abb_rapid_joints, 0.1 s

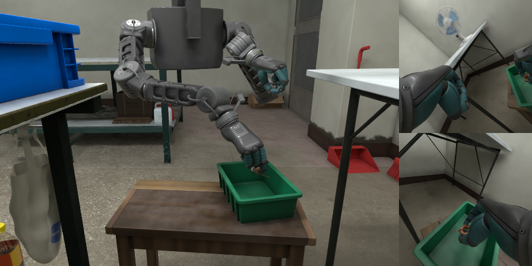R joints 57 13 -60 56 48 -46 38, 716 -20 507, -3 34 -94, 99 11 0, 13, tips 15 28 124, 15 67 125, 6 45 63, -10 43 56. L joints 34 10 -39 110 -21 -100 41, 588 122 675, 29 25 -92, -91 -24 -35, 0, tips 16 -41 104, 20 -51 106, 6 -44 63, -10 -43 56. Torso joints 6. Base. Camera 1310 -381 814, -91 30 -29, 32 95 -2
T_ROB_R: MoveAbsJ [57.2,12.8,-60.5,55.8,47.6,-46.5,37.9], vmax, fine, tool0;
T_ROB_R: g_MoveTo 13.0;
T_ROB_R: Set_thumb [15.1,27.9,124.3];
T_ROB_R: Set_index [15.4,66.8,124.8];
T_ROB_R: Set_middle [6.4,44.8,62.6];
T_ROB_R: Set_ring [-10.5,43.1,55.9];
T_ROB_L: MoveAbsJ [34.5,10.2,-38.6,110.1,-21.2,-100.2,41.0], vmax, fine, tool0;
T_ROB_L: g_MoveTo 0.0;
T_ROB_L: Set_thumb [16.0,-40.9,103.6];
T_ROB_L: Set_index [19.6,-50.6,105.8];
T_ROB_L: Set_middle [6.4,-44.4,62.7];
T_ROB_L: Set_ring [-10.2,-42.6,55.9];
Set_torso [6.4];
Set_base [0.0,0.0,0.0];

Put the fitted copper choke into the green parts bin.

T_ROB_R: MoveAbsJ [55.7,10.3,-60.6,50.0,47.5,-42.1,35.3], vmax, fine, tool0;
T_ROB_R: g_MoveTo 0.0;
T_ROB_R: Set_thumb [17.1,44.9,119.3];
T_ROB_R: Set_index [17.4,49.8,119.8];
T_ROB_R: Set_middle [6.4,44.7,62.6];
T_ROB_L: MoveAbsJ [34.5,10.2,-38.6,110.1,-21.2,-100.1,41.0], vmax, fine, tool0;
T_ROB_L: Set_thumb [17.0,-37.9,104.6];
T_ROB_L: Set_index [20.5,-52.6,106.8];
T_ROB_L: Set_middle [6.4,-45.4,61.7];
T_ROB_L: Set_ring [-10.2,-43.4,54.4];
Set_base [0.0,0.1,0.0];
